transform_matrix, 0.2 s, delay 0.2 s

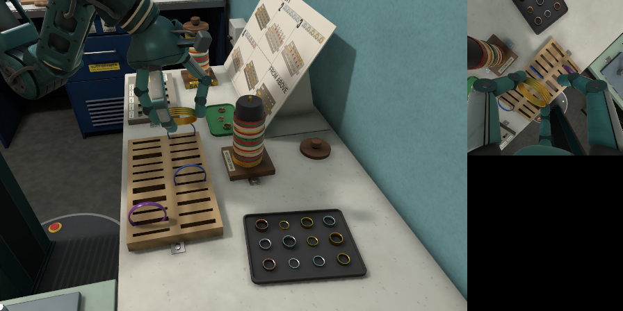R 479 -208 1002, 15 -25 -96, -91 -41 -3, 64, tips 0 -44 152, 28 16 150, -38 22 152. Base. Camera 536 -700 1325, 7 76 -64, 100 -8 1
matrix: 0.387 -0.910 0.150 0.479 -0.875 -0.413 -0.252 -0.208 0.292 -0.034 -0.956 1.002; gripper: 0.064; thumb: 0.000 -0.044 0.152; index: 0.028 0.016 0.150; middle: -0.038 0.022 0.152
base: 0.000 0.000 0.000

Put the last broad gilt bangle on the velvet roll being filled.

matrix: 0.334 -0.931 0.149 0.549 -0.939 -0.314 0.140 -0.180 -0.083 -0.186 -0.979 1.012; gripper: 0.050; thumb: 0.000 -0.036 0.151; index: 0.027 0.016 0.150; middle: -0.029 0.017 0.150
